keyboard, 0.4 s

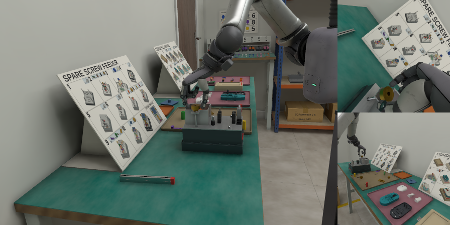R 61 225 766, 1 100 1, -97 0 23, 19, tips 13 17 104, 12 61 105, 5 36 62, -8 34 56. Base. Camera 369, -2 30 95, 100 6 0

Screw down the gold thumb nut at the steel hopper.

> d1 q42 x1
